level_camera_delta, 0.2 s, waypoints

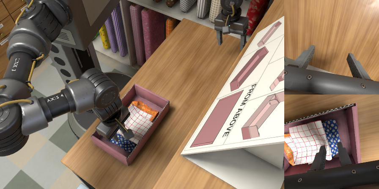R -144 820 397, 3 100 4, -58 5 -81, 29. L 291 776 747, 17 98 -11, -80 21 57, 80. Base. Camera 887, -6 83 56, 100 8 0

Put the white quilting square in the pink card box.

R501487501498500501503 L500500500500500500500 B500500500
